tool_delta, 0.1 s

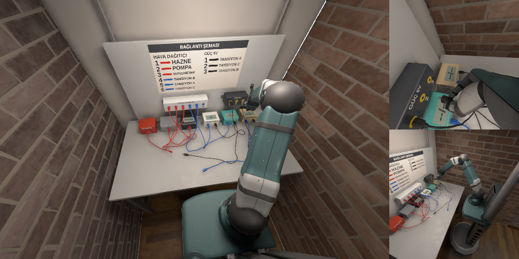R 339 603 711, -43 66 62, 85 53 3, 3, tips 18 32 124, 16 54 125, 7 45 63. Base. Head -7 50. Camera 811, 0 77 64, 100 0 0

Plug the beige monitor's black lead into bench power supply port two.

R515496522501500498497t502521493i504480491m500500500 B500500500
